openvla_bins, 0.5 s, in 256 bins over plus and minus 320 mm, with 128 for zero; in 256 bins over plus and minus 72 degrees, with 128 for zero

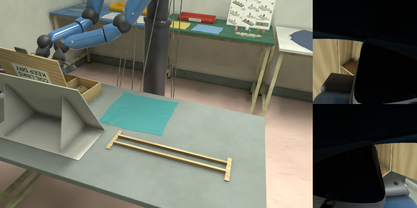R -616 -95 1351, -25 97 3, -31 -5 -95, 4. L -520 -70 1317, -24 97 2, 31 6 95, 4. Base. Camera 672, 5 -86 -51

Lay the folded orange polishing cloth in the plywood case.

128 128 128 128 128 128 0 128 128 128 128 128 128 17 128 128 128
